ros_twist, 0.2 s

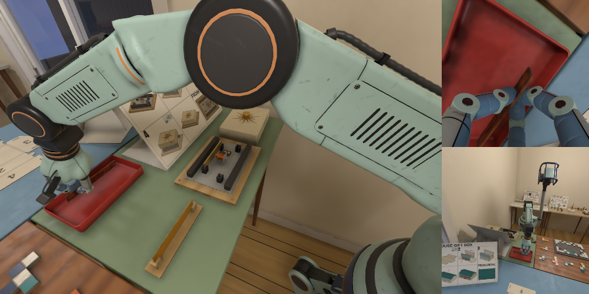R 635 334 853, 31 11 -94, 90 29 33, 0, tips 0 -7 146, 4 5 145, -5 5 146. Base. Camera 133 328 1255, 53 -56 -63, -74 -68 -2

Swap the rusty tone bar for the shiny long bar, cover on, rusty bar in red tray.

twist: {linear: {x: 0.002, y: -0.001, z: -0.089}, angular: {x: -0.02, y: 0.00, z: 0.02}}
gripper: {position: 0.050}
thumb: {thumb_x: 0.000, thumb_y: 0.000, thumb_z: 0.000}
index: {index_x: 0.000, index_y: 0.000, index_z: 0.000}
middle: {middle_x: 0.000, middle_y: 0.000, middle_z: 0.000}
cmd_vel: {linear: {x: 0.000, y: 0.000}, angular: {z: 0.00}}
